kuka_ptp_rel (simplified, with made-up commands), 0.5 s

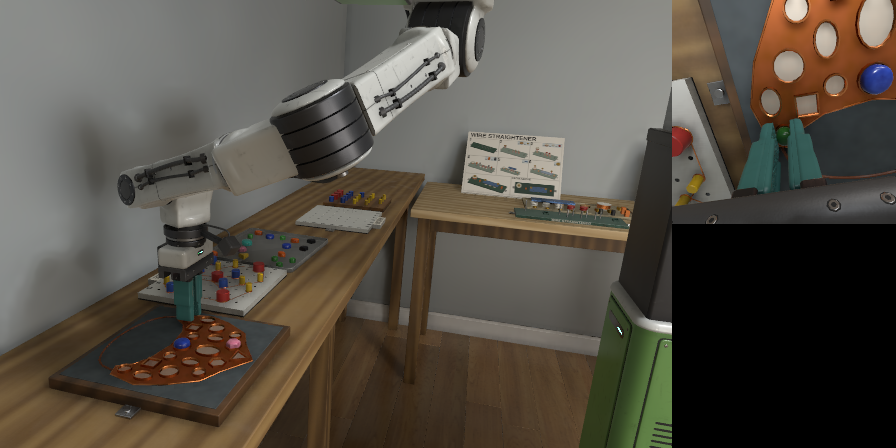R joints -78 72 111 96 -69 -73 -25, 705 177 40, 0 0 -100, 0 100 0, 14. Torso joints 541. Base. Camera 279 904 431, 22 -94 -27, -97 -25 5

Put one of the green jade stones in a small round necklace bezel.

PTP_REL {A1 0.03, A2 -0.10, A3 0.04, A4 -0.12, A5 0.06, A6 0.05, A7 0.06}
GRIP(28.8)
